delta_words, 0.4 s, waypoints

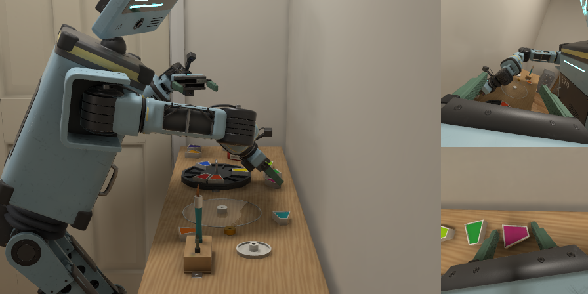R 170 591 1848, 66 73 17, 25 0 -97, 68. L -73 333 2000, 37 7 -93, -93 -3 -38, 110. Base. Camera 621, 0 26 97, 100 0 0

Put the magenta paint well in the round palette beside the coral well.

R down 7 L right 0 tipaway 0 B500500500
